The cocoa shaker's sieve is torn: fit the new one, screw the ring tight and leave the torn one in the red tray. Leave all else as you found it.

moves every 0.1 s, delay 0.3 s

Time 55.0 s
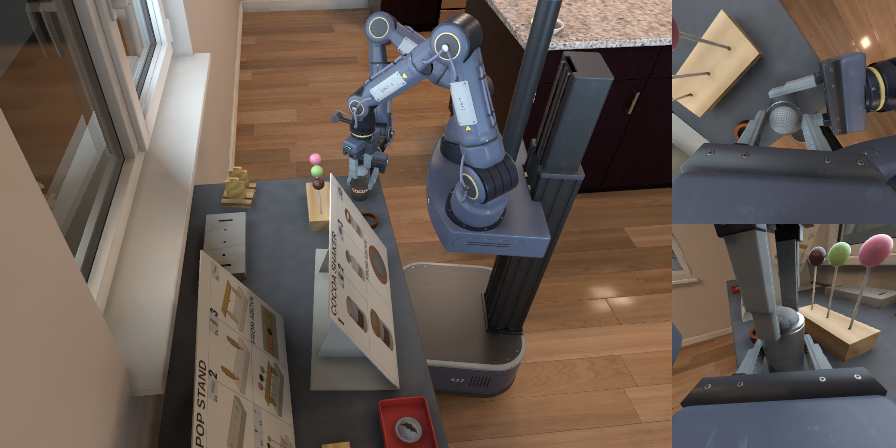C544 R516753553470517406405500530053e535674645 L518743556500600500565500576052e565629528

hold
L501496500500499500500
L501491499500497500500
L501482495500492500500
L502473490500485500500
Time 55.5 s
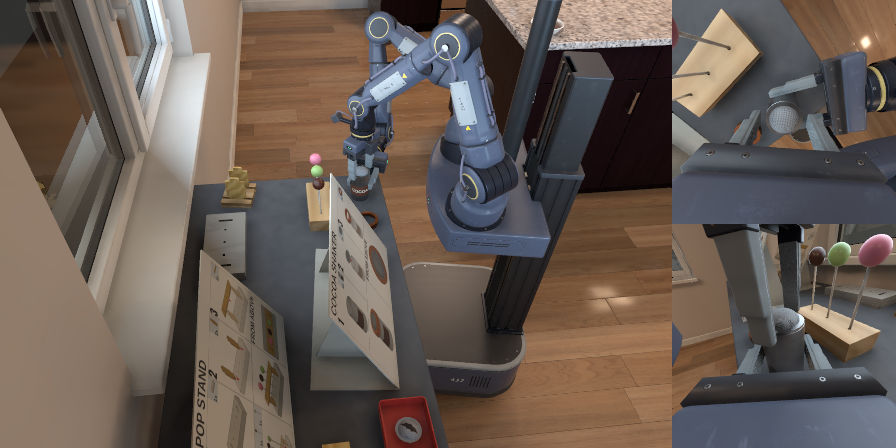C544 R516753553470516406405500530053e535674645 L518743556500600500564500576066e565629528

L503471482500476500500
L504476474500468500500
L505485468500462500504
L506494465500460500500
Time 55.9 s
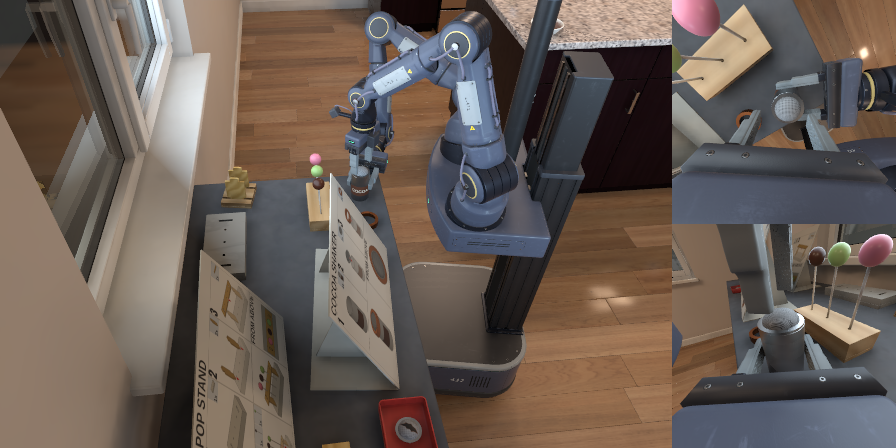C544 R517753553470516406405500530053e535674645 L518735554500600500551500586066e569627525

L506504465499459500516e511497497
L506513466499459500500e505500505
L505524470499460500513e497503513
L504533476500461500500e486507520
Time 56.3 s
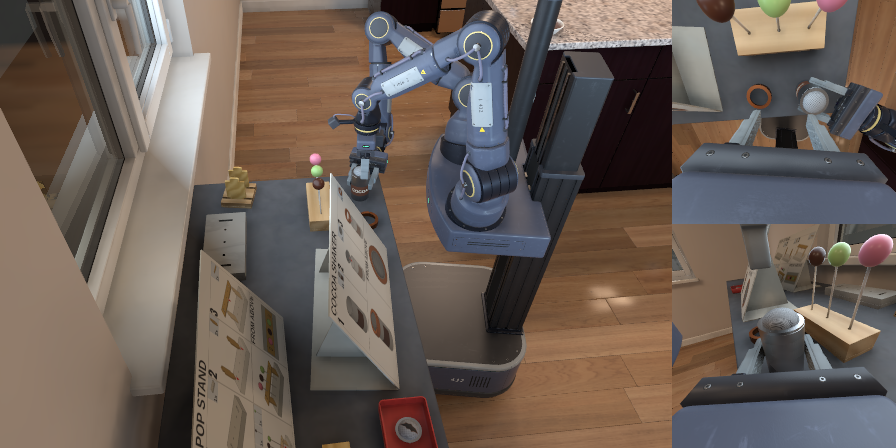C544 R517753553470517406405500530053e535674645 L520730540500600500498500600066e577623517

L503539483500464500500
L503541488500467500500
L502534493500475501500
L501524497500482501500
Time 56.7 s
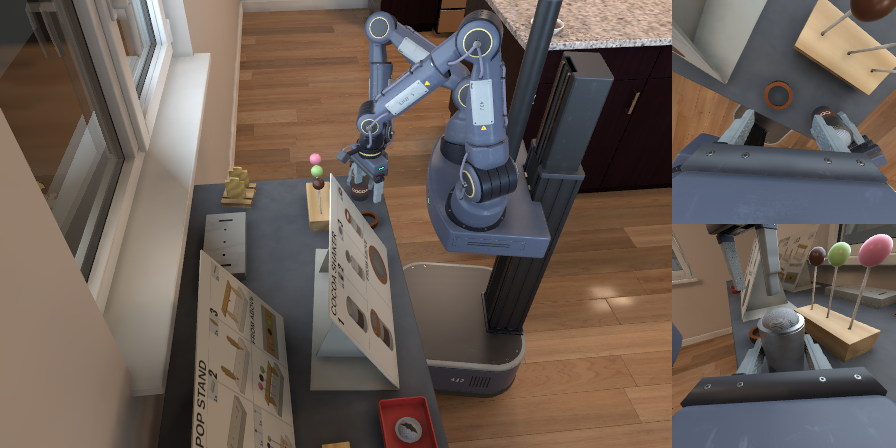C544 R516753553470517406405500530053e535674645 L521741529501600500443500582085e576624522

L501513499500491500500
L501505500500497500500
hold
L501499500500500500500
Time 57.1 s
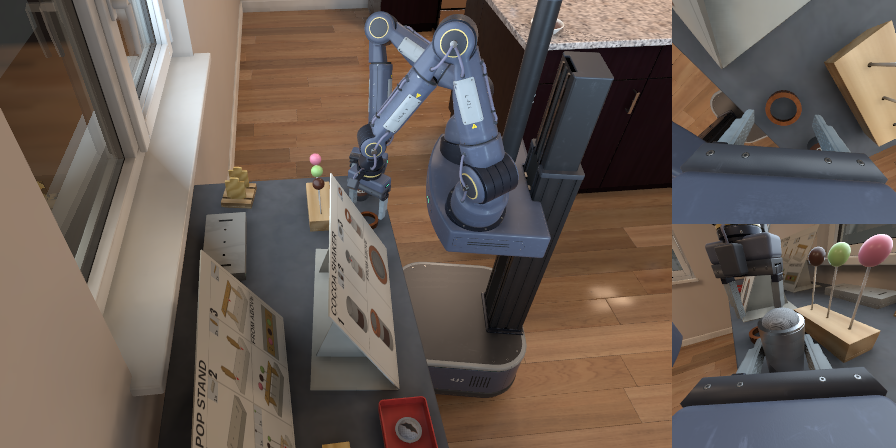C544 R516753553470517406405500530053e535674645 L522754527500600500419500558085e565630530

hold
L501502500
L501507500
L502514500500500500488
L502520500
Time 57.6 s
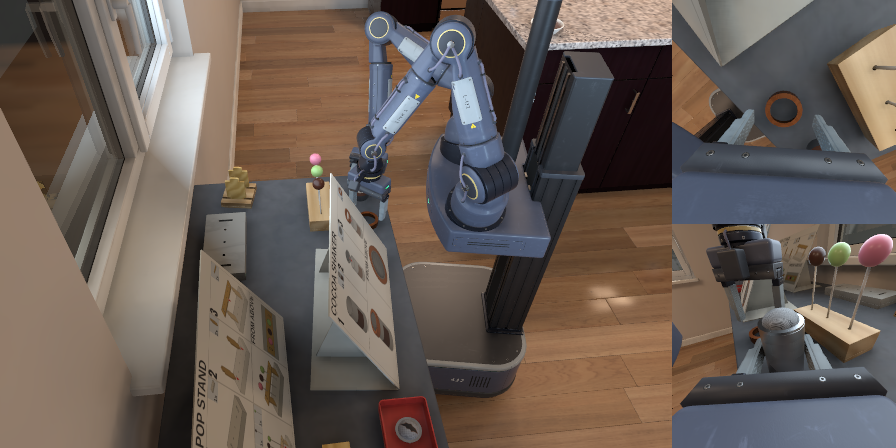C544 R516753553470517406405500530053e535674645 L522755527501600500418501557085e564630531

L501519500
L501513499
L501506499
hold
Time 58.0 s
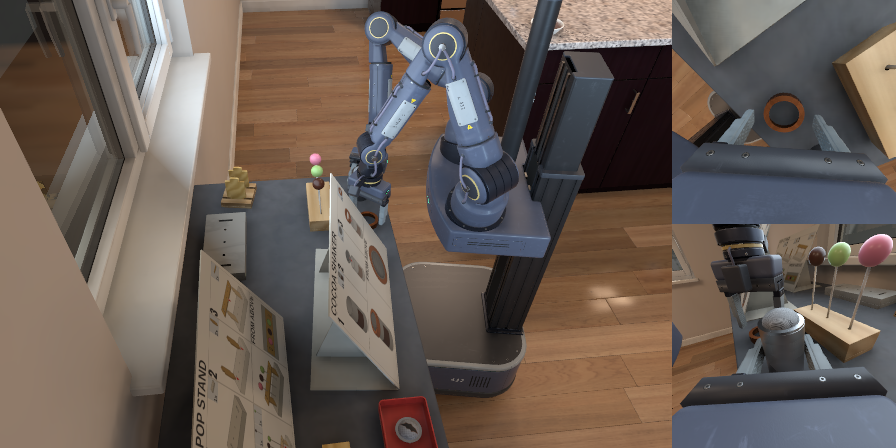C544 R516753553470517406405500530053e535674645 L522761527501600499418501557085e559633533

hold
L500499500500500500460
L500500500500500500460
L501500500500500501460
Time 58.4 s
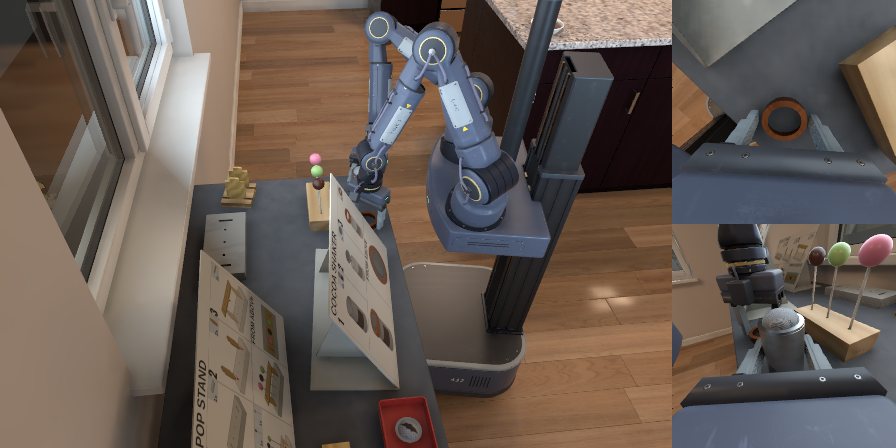C544 R517753553470517406405500530053e535674645 L522764527501600499418501557073e555635533

L501500500500500501490
L501500500500500500490
L501500500501500500490
hold
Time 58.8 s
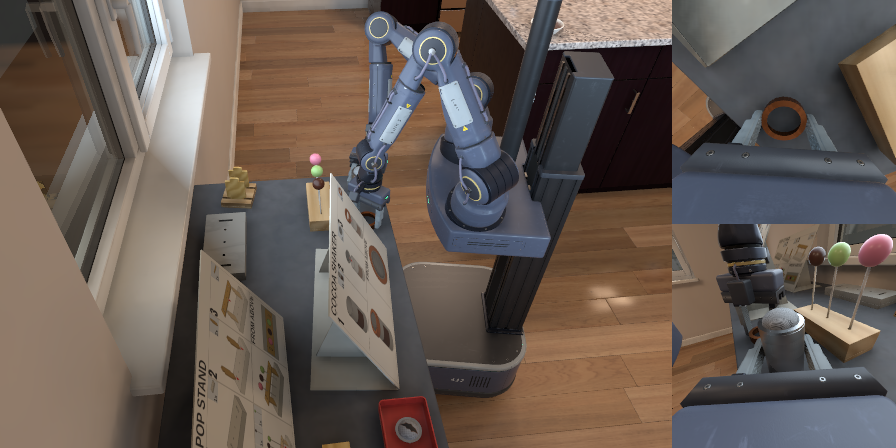C544 R516753553470517406405500530053e535674645 L522764527500600499418501557061e556635533

L501500499500500500500
hold
hold
hold
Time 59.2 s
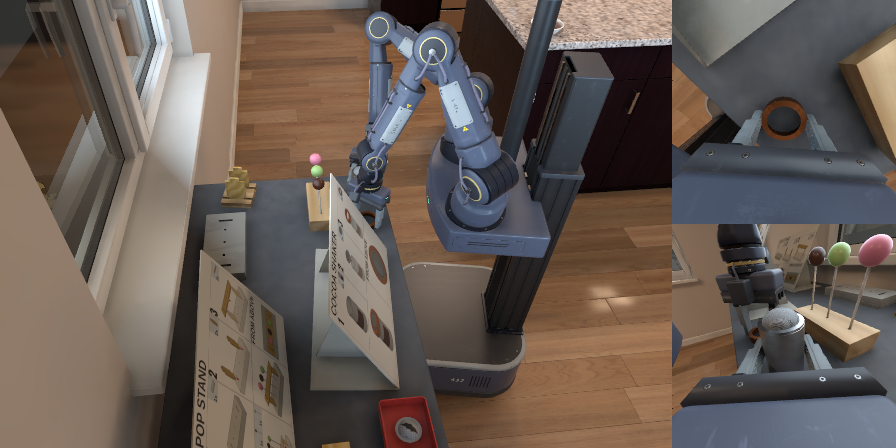C544 R516753553470517406405500530053e535674645 L522764527500600500418500557061e556635532

L500493500500499500500
L500484500500497500500
L500470502500493501500
L500460504500490500500
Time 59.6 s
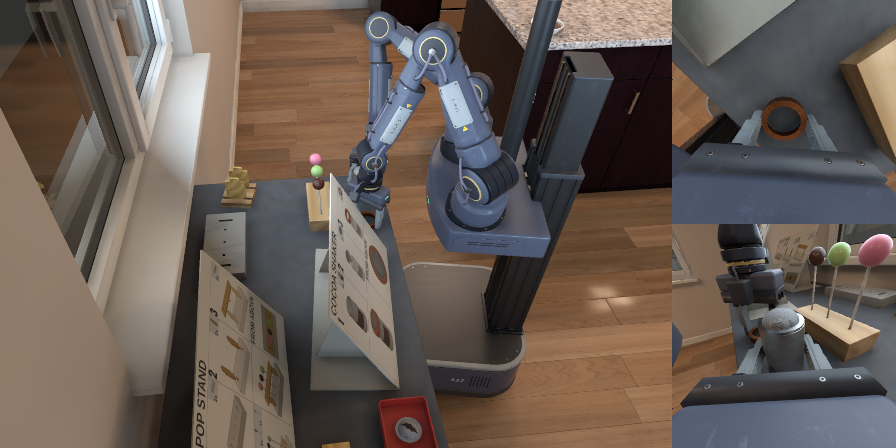C544 R517753553470517406405500530053e535674645 L522764527501600500418501557061e556635533

L499452508500487500500
L499452513500485500500
L497456522500483500500
L496465529500483500500e527503520
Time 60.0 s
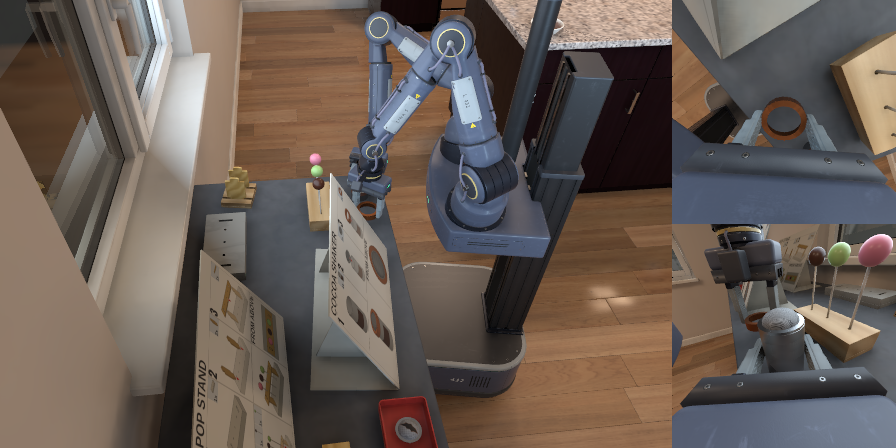C544 R517753553470516406405500530053e535674645 L522753528500600500413500549061e567630533

L495478536499483500500e517509528
L494489540500482500500e509512530
L494499538500483500500
L495505534500486500500
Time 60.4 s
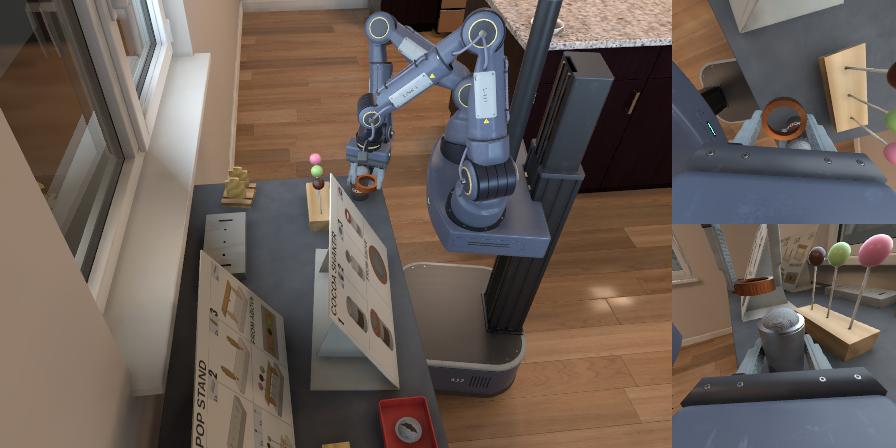C544 R516753553470517406405500530053e535674645 L521735536500600500404500528061e582627536

L497508524501491500500
L499508515501495500500
L500504506
hold
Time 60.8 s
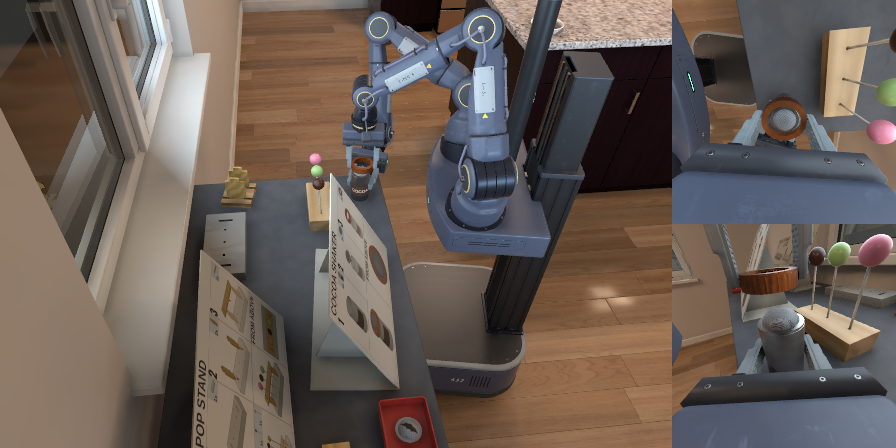C544 R516753553470516406405500530053e535674645 L518733552500600499400500504061e584633549

hold
hold
L501502499
L501505499
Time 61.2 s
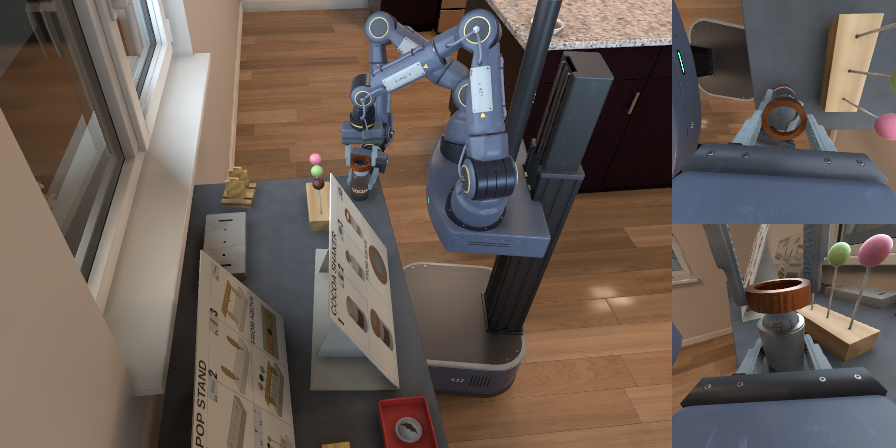C544 R516753553470516406405500530053e535674645 L517736557500600500400500500061e584635551

L501508499
L501511499
L501512498
L502510499
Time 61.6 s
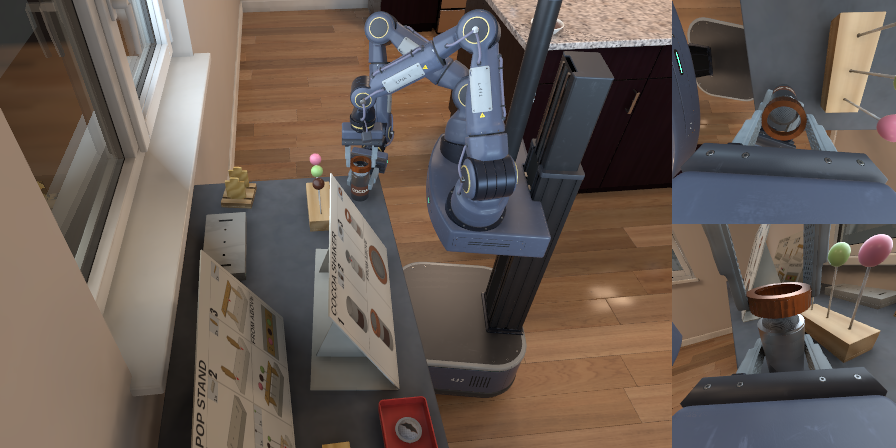C544 R516753553470516406405500530053e535674645 L517737557500600500400500500061e583635552

L501507499
L500504499
hold
hold
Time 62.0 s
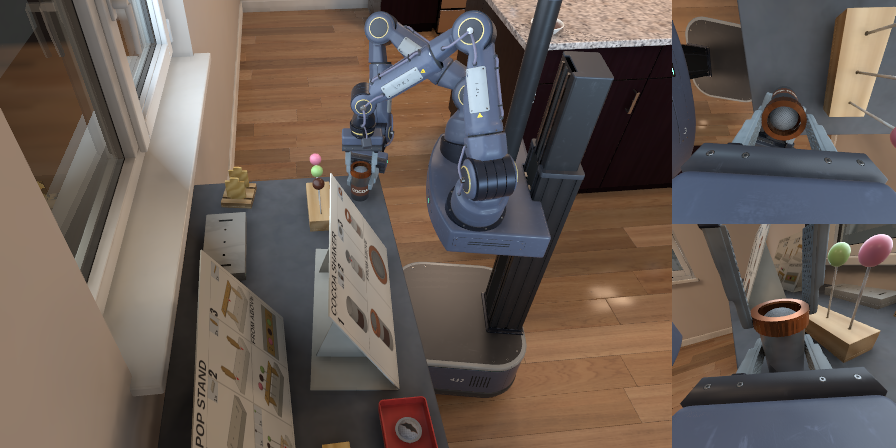C544 R516753553470516406405500530053e535674645 L518742556500600500400500500061e581637553

R501501500501500500500
hold
L501500499
L501501499
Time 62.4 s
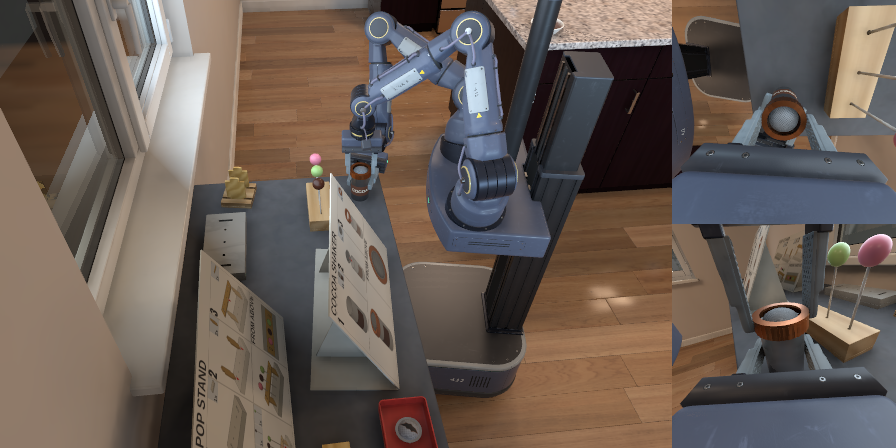C544 R516753553470516406405500530053e535674645 L518743556501600500400501500061e580637553

L501503499500502500500
L501502500500511500500
L501501499500524501500
L501502499500540501500
L500502499500551500500
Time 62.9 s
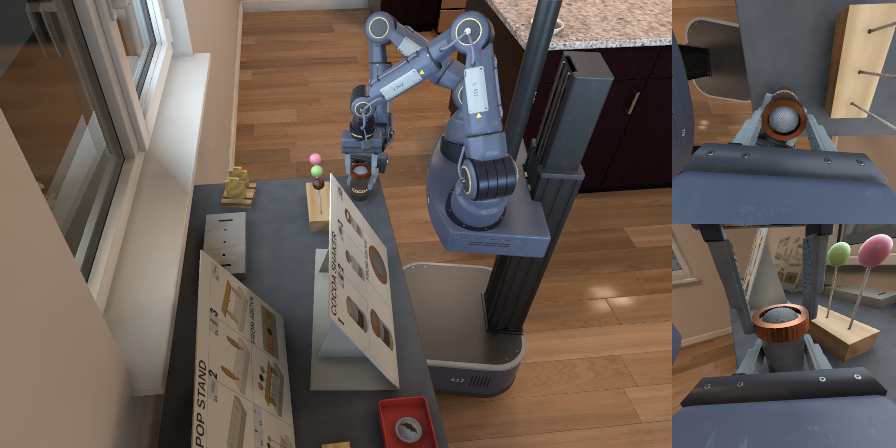C544 R516753553470517406405500530053e535674645 L518743556501600500400501503061e580637553

L500502499500556500500e486491478
L501502499501557500500
L501502499501559500500
L501502499501558500500
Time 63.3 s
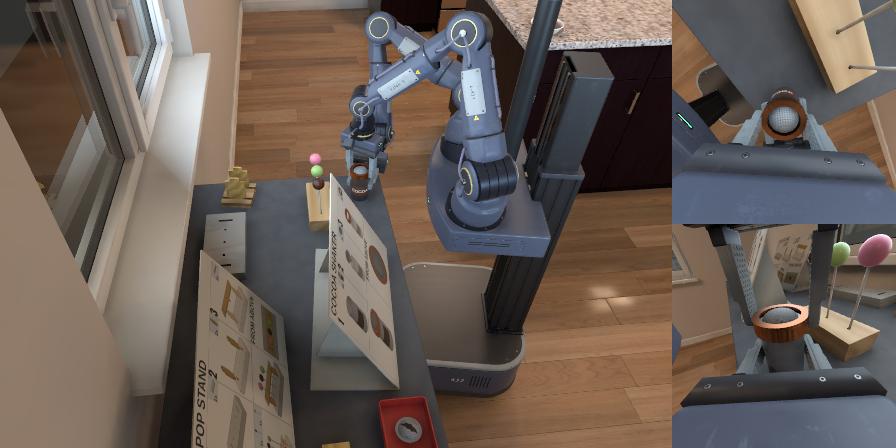C544 R516753553470517406405500531053e535674645 L518743556501600499419501559061e576634547

L501502499501558500500e485495479
L501502499501557500500
L501502499501558500500
L501502499500557500500
